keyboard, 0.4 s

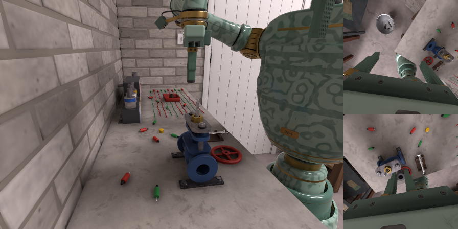R 54 72 505, 0 100 0, 3 0 100, 21. L 198 -22 174, 0 100 0, -48 0 87, 110. Base. Camera 334, 0 35 94, 100 0 0

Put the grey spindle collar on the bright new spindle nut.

R> d13 f14 s53 q9 x10
